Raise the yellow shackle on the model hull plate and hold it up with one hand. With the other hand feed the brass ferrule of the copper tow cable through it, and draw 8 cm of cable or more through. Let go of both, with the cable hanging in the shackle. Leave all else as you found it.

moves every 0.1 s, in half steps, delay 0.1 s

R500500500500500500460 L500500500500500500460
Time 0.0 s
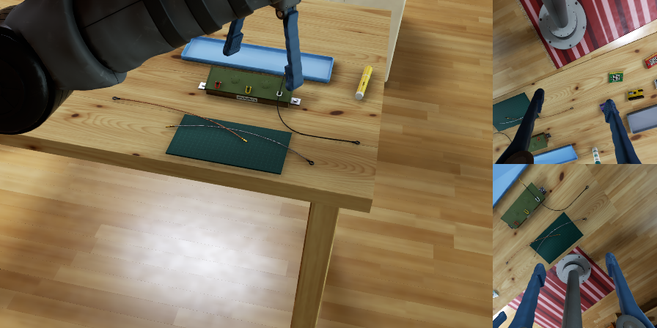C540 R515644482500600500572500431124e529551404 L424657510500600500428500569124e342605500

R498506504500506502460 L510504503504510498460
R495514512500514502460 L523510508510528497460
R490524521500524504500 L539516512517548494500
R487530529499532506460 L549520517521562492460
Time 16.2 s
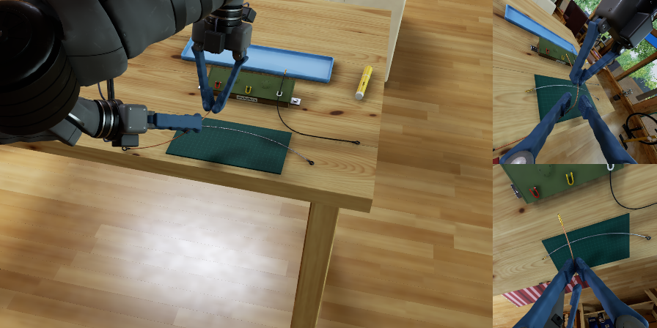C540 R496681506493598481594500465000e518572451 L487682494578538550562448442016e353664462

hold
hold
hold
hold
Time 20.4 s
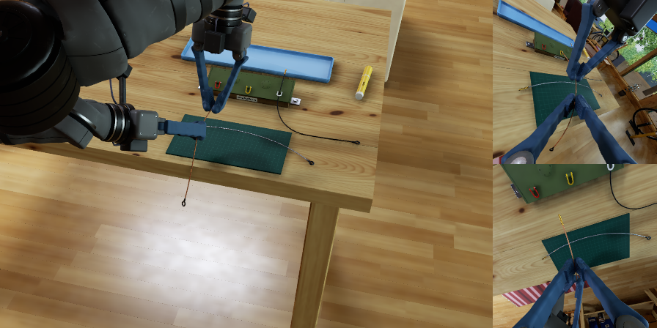C540 R496681506493598481594500465000e518572451 L491685493576542549565453440000e358662463

hold
hold
R500500500500500500514 L500500500500500500516
hold
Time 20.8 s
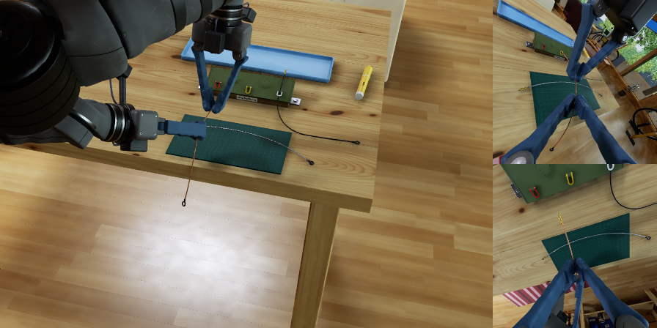C540 R496681506493598481594500465000e518572451 L491685493576542549565453440000e358662463

hold
hold
hold
hold
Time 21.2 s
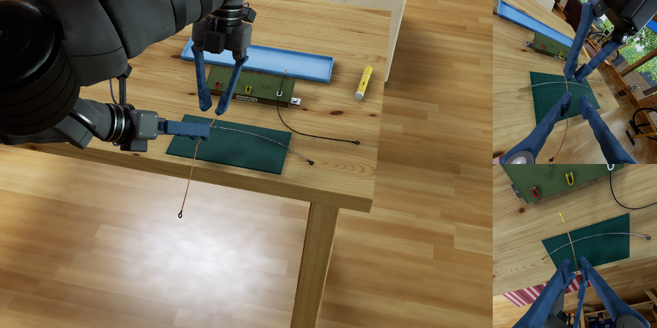C540 R496681506493598481594500465014e518572451 L491685493576542549565453440016e358662463

hold
hold
R502492502
R503476506
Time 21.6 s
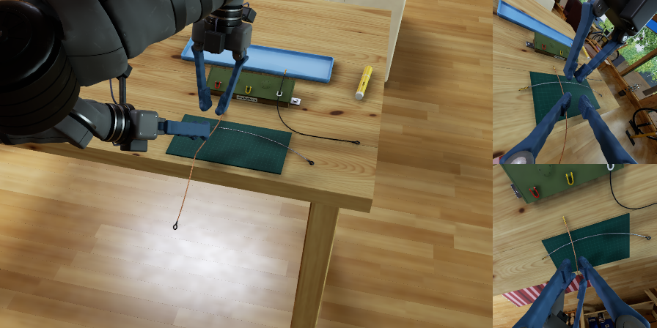C540 R496681506493598481594500465014e518572451 L491685493576542549565453440016e358662463

R510464517504504498500
R517464528510508497500
R526476539517514496500 L500500500498500502500
R535490550525520494500 L502498500
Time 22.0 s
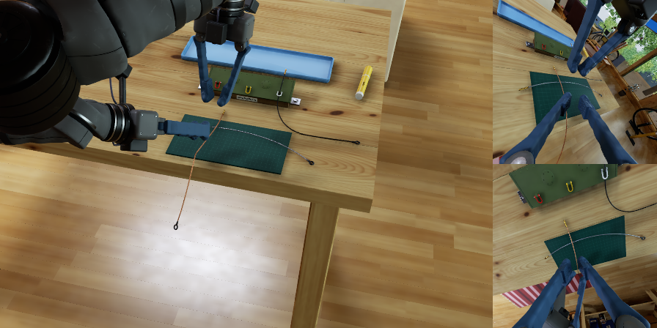C540 R497677508493598483593500464014e519570449 L491685493576542549565453440016e358662463

R541500556529526493500 L504492502494502503484
R542506558533528493500 L506486503487502507500
R542508558533528493500e510494485 L508480505481504510500
R542510558535528493500e503490488 L510476503477506514500
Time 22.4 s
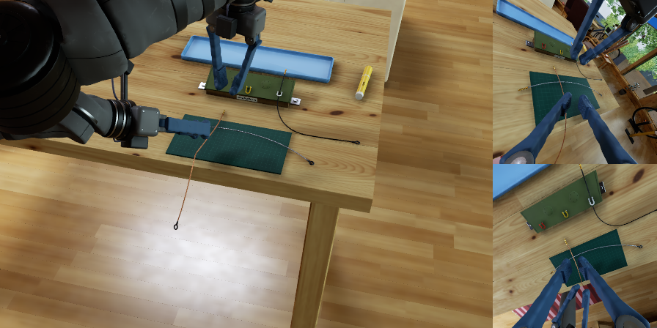C540 R504676518496600501586504450014e521570446 L491683493575546547566452442000e360660465

R544510561535528491500e501490494 L512474505475506514500
R544510561535528491500 L512474505474506516500
R538516560531526491500 L510476505475506514500
R526528561527522493500 L510476503477506514500
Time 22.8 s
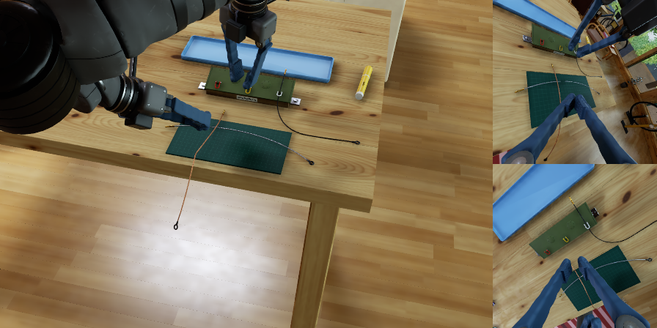C540 R512678528502598520578512438014e521569446 L493679494573558537568449447000e364652470

R512538558519516496500 L506480503481504510500
R501542546 L506484501485504509500
R497532534
hold
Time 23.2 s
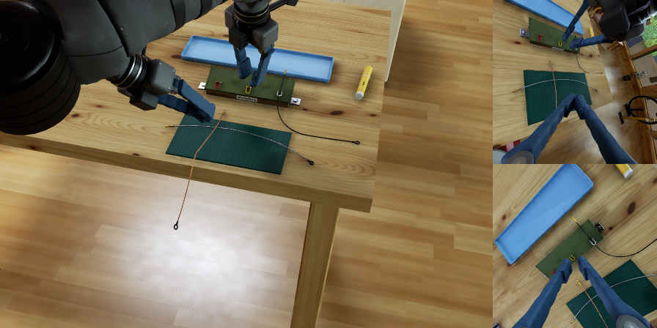C540 R514684537506595529572516433014e517572452 L495676494570566528569447451000e367647473

R497508508
hold
hold
hold
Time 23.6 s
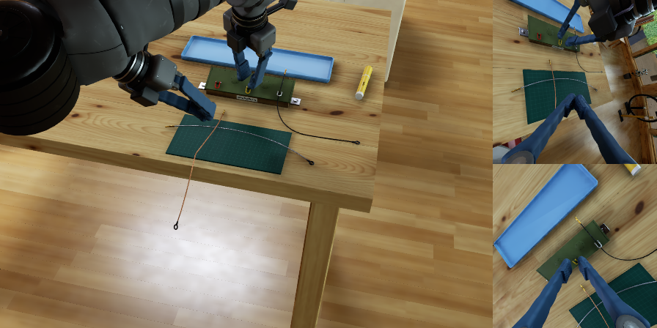C540 R513685539506595530572516433014e517573453 L495676494570566527569448451000e367647473

R489492473498498500500 L485498492500500500516
R479484448496496502500 L469498485e474520497
R467482426488490503500 L452496477
R460490420480484504500 L444494472
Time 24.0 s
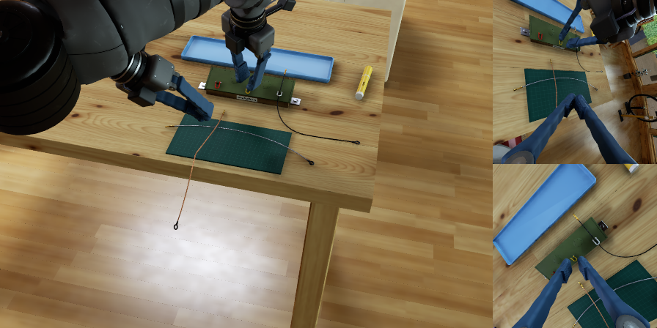C540 R511684533506596529573516433014e519569449 L492675493570566527569448451000e364650473

R458500421471476507500 L444496474
R456504421467474509500 L448496475
R458506421463472508500 L460498480
R456508421463470508500 L471500485
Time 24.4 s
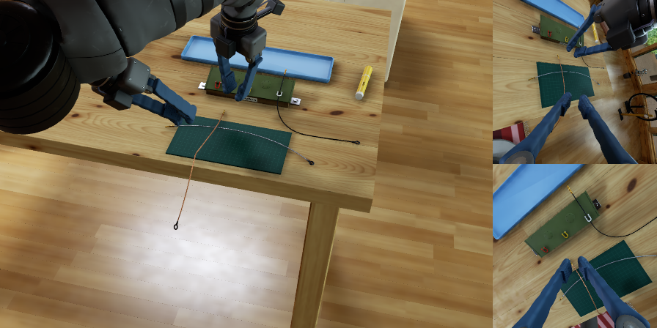C540 R505683520500599515580509441014e520568446 L482675489570566527569447451016e356654473

R456508421463470510500 L485500492
R458510421463472510500
R461516426467474509500 L498500500
R465524430471478507500
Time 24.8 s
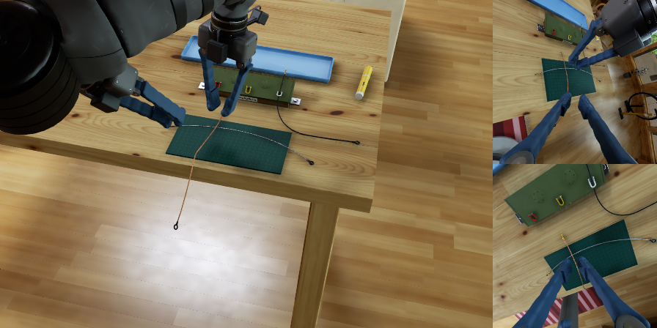C540 R498685509494600496588503453014e520569447 L480675487570566527569447451016e354654473

R474530443479484506500
R482534458e501522508
R492536477494496501500
R497538488e492514517
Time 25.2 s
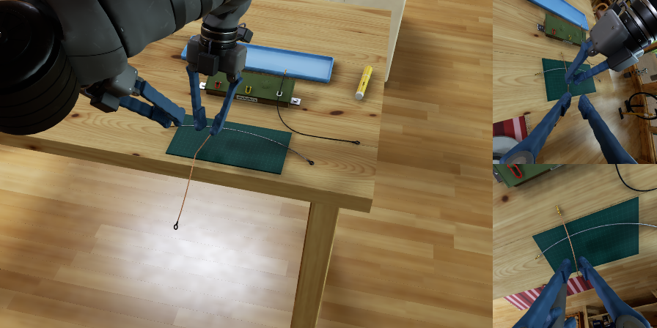C540 R493689499492598482593500462014e519572450 L480675487570566527569448451016e354654474

R500534496e484504522
R500526500e482496522
hold
hold
